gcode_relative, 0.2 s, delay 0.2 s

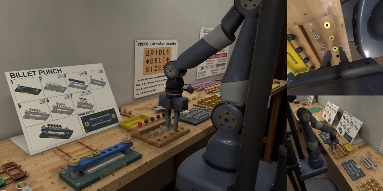R 281 32 56, 0 0 -100, -100 -1 0, 26. Base. Camera -239 779 413, 65 -72 -26, -74 -68 3

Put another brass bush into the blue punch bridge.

G91 G1 X0.4 Y0.0 Z-14.4
